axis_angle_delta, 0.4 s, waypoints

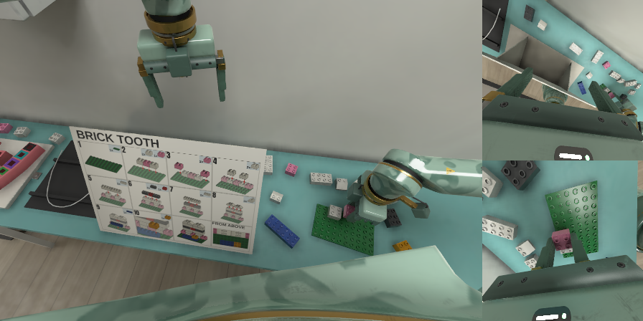R 272 -332 57, 0 1 -100, -88 47 0, 30. L 464 36 326, 0 0 -100, 0 -100 0, 110. Base. Head -9 57. Camera 115 -11 622, 53 -8 -84, -15 -99 0

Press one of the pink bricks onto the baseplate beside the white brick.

right position: 0.0 -0.1 -0.4; rotation: 0.06 0.25 0.97 0.2; gripper: 0.0
left position: 0.0 0.0 0.0
base: 0.0 0.0 0.0
